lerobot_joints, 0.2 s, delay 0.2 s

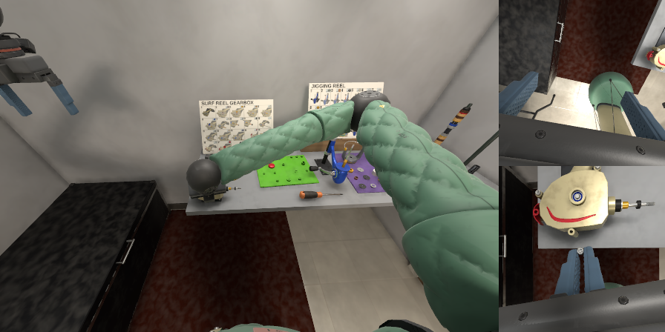R joints 91 19 -103 129 -124 84 -75, 542 114 927, 45 11 -89, 18 -98 -3, 8. L joints 128 76 -106 112 106 -106 38, 603 499 1233, 0 0 -100, 0 -100 0, 110. Torso joints 651. Base. Head -4 41. Camera 127 -2 1421, 75 -5 -66, -7 -100 0
{"right_j1.pos": 91.1, "right_j2.pos": 18.9, "right_j3.pos": -103.0, "right_j4.pos": 129.1, "right_j5.pos": -124.4, "right_j6.pos": 83.8, "right_j7.pos": -75.3, "right_grip.pos": 7, "left_j1.pos": 128.0, "left_j2.pos": 75.8, "left_j3.pos": -106.4, "left_j4.pos": 112.5, "left_j5.pos": 106.5, "left_j6.pos": -105.7, "left_j7.pos": 37.6, "left_grip.pos": 100, "t1.pos": 651.2, "forward.pos": 0.0, "left.pos": 0.0, "turn_left.pos": 0.0, "pan.pos": -4.0, "tilt.pos": 41.5}

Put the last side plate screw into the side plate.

{"right_j1.pos": 89.7, "right_j2.pos": 17.3, "right_j3.pos": -105.7, "right_j4.pos": 125.2, "right_j5.pos": -132.2, "right_j6.pos": 81.1, "right_j7.pos": -76.7, "right_grip.pos": 0, "left_j1.pos": 128.0, "left_j2.pos": 75.9, "left_j3.pos": -106.4, "left_j4.pos": 112.5, "left_j5.pos": 106.5, "left_j6.pos": -105.7, "left_j7.pos": 37.6, "left_grip.pos": 100, "t1.pos": 651.3, "forward.pos": 0.0, "left.pos": 0.0, "turn_left.pos": 0.0, "pan.pos": -4.0, "tilt.pos": 41.5}
